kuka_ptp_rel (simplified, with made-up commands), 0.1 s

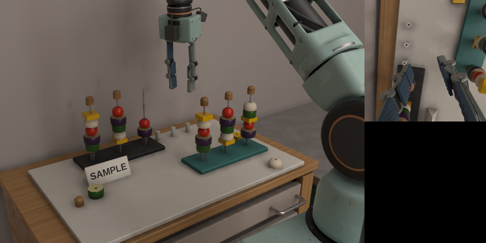R joints -2 47 -20 58 11 74 48, 666 -102 199, 4 -7 -100, -89 -46 -1, 45. Torso joints 435. Base. Camera -242 476 517, 78 -50 -37, -54 -84 0

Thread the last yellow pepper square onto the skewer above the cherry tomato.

PTP_REL {A1 -0.07, A2 0.51, A3 -0.92, A4 -0.30, A5 0.28, A6 0.33, A7 3.34}
